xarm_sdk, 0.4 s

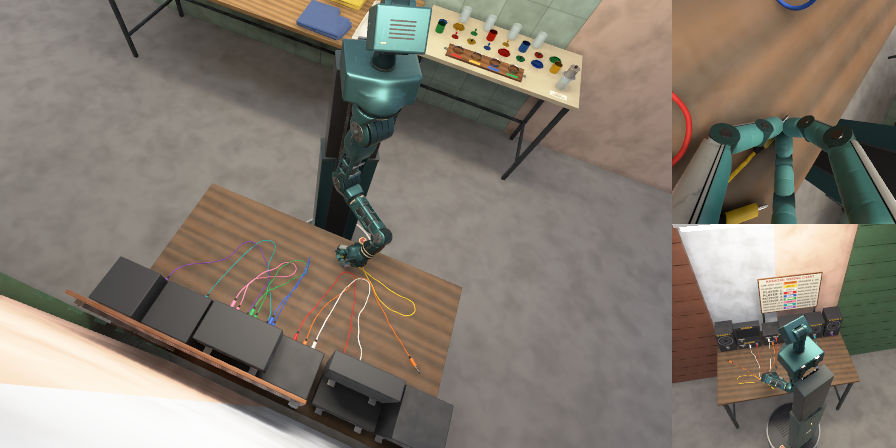R 238 -35 22, -36 -53 -77, -93 16 33, 2, tips 0 -10 152, 7 4 151, -9 5 152. Base. Camera 807 -231 1374, -46 12 -88, 6 99 11
arm.set_servo_cartesian([237.9, -35.3, 22.5, 156.7, -33.3, -86.5])
arm.set_gripper_position(12)
arm.move_thumb(0.0, -10.2, 151.5)
arm.move_index(6.6, 3.8, 151.0)
arm.move_middle(-9.0, 5.2, 152.0)
base.move(0.0, 0.0, 0.0)

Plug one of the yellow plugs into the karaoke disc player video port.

arm.set_servo_cartesian([235.6, -49.1, 22.5, 156.8, -33.4, -86.4])
arm.set_gripper_position(36)
arm.move_thumb(0.0, -12.7, 151.6)
arm.move_index(10.6, 6.3, 151.5)
arm.move_middle(-10.5, 6.2, 151.3)
